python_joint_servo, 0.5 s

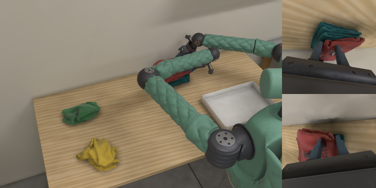R joints 87 29 -91 80 87 -53 -138, 990 -13 99, 35 44 -83, 23 -90 -38, 38. L joints 91 17 -97 94 58 -103 86, 844 -22 100, 43 44 -79, -27 90 35, 38. Torso joints 588. Base. Camera -538 828 1389, 68 -25 -68, -35 -94 -1
right.servo_j([1.515, 0.498, -1.587, 1.389, 1.521, -0.919, -2.405])
right.gripper.move(0.038)
left.servo_j([1.580, 0.292, -1.701, 1.643, 1.007, -1.801, 1.506])
left.gripper.move(0.038)
torso.move(0.588)
base.move(0.000, 0.000, 0.000)

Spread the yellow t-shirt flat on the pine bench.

right.servo_j([1.571, 0.505, -1.626, 1.407, 1.457, -1.005, -2.333])
left.servo_j([1.572, 0.298, -1.646, 1.662, 1.009, -1.732, 1.492])
